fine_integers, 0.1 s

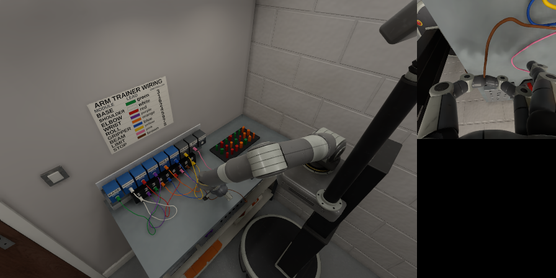R 376 257 78, 1 -51 -86, 99 -14 10, 0, tips 0 -13 157, 30 93 177, 0 5 161, -30 93 177. Base. Camera -53 759 1084, 56 -49 -67, -68 -74 -2
37634,25712,7751,20539,17373,-4569,0,0,-1268,15740,3034,9315,17672,0,458,16095,-3034,9308,17691,0,0,0

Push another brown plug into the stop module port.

36992,28905,7131,20647,17394,-4595,0,0,-468,15240,3034,9215,17672,0,-1142,15095,-3034,9208,17691,8,0,-2
